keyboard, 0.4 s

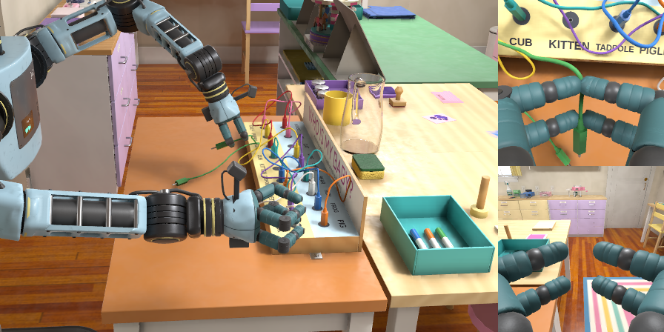R 102 471 838, 100 0 9, 9 -1 -100, 19, tips 19 -18 109, 19 18 109, -19 18 109, -19 -18 109. L -7 586 1376, 41 91 -1, 14 -7 -99, 0, tips 19 6 108, 19 -7 109, -19 -8 109, -19 8 109. Base. Camera 696, 1 42 91, 100 -2 0

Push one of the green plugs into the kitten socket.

R> x1 L> d18 r34 s1 k4 e13 l7
